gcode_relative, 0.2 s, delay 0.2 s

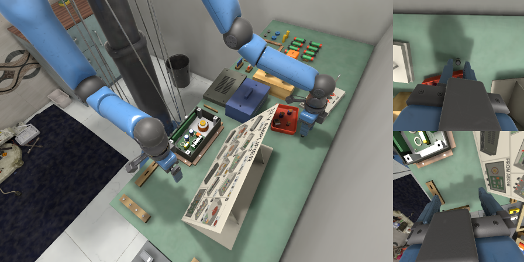R 445 -97 142, 0 0 -100, 96 28 0, 94. L 556 457 52, 14 4 -99, 24 -97 0, 28. Base. Camera 761 -100 780, -51 21 -83, 50 86 -9

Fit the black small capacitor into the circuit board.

T2 G91 G1 X0.5 Y-0.1 Z-9.9
